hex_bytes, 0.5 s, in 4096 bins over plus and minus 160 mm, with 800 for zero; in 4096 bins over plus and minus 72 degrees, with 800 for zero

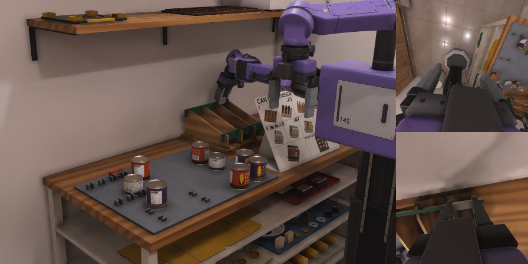R 117 558 2217, -29 91 30, 71 0 70, 49. L 233 311 1133, 0 100 0, -70 0 72, 94. Base. Camera 1599, 0 31 95, 100 -1 0

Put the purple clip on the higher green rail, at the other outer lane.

8018008007FF7F58005CD800800800800800800000800800800
